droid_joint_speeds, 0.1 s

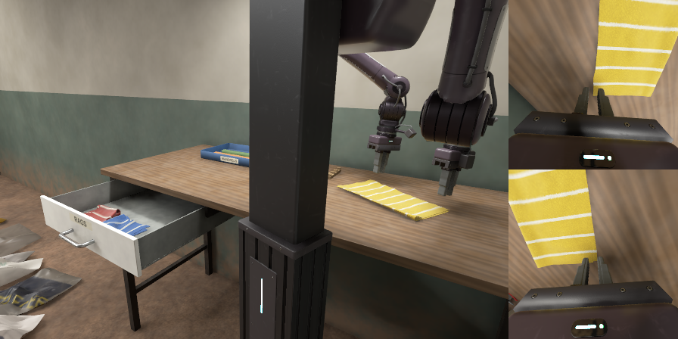R joints -1 -3 -9 88 -16 -93 -50, 421 -127 904, -9 2 -100, 96 -27 -10, 16. L joints 73 12 -117 62 -60 2 37, 488 106 903, -9 3 -100, -96 27 10, 16. Torso joints 945. Base. Camera -515 -378 1202, 62 73 -28, 76 -65 0

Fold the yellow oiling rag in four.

[-0.18, 0.13, -0.16, 0.43, 0.01, 0.03, 0.13, 0.86, 0.15, 0.35, 0.10, 0.67, 0.09, -0.38, 0.20, 0.86, 0.000, 0.000, 0.000, 0.00]
